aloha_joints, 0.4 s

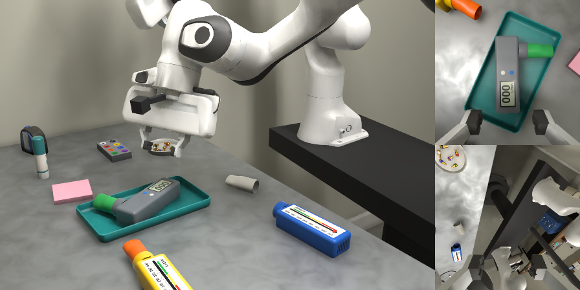R joints 7 5 -4 102 6 103 66, 531 -315 325, -51 7 -86, -78 -45 43, 52. L joints 25 44 21 80 -48 59 -80, 668 -77 120, 36 25 -90, 56 -83 0, 56. Camera 926 723 462, -40 -84 -38, -90 43 0
[0.440, 0.774, 0.364, 1.400, -0.830, 1.036, -1.398, 0.70, 0.120, 0.088, -0.075, 1.781, 0.103, 1.803, 1.158, 0.65]

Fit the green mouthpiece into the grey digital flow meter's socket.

[0.442, 0.749, 0.373, 1.399, -0.814, 1.066, -1.410, 0.70, 0.120, 0.088, -0.075, 1.782, 0.102, 1.802, 1.158, 0.65]
